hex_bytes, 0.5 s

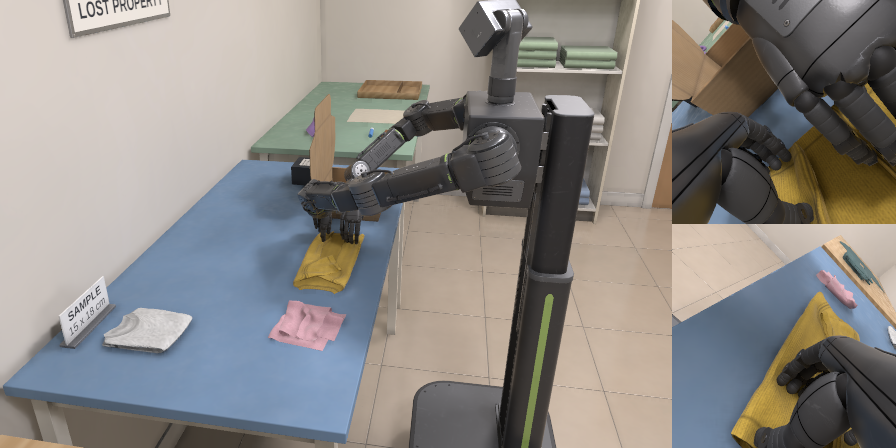R 54 804 1618, 0 100 0, -18 0 -98, 42, tips 13 12 104, 17 66 105, 3 67 105, -10 67 102, -23 68 92. L -43 803 1638, 0 100 1, -19 1 -98, 42, tips 13 -12 104, 17 -66 105, 3 -66 105, -11 -67 102, -23 -69 91. Base. Camera 821, 0 42 91, 100 1 0

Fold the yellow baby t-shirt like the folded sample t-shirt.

7FD8018148008008008778008268018007F28008007D77FF8007D88007FF7E48008097F98178008008008907FF7DA80C8098287FF8008297FE800824800801832800800800800
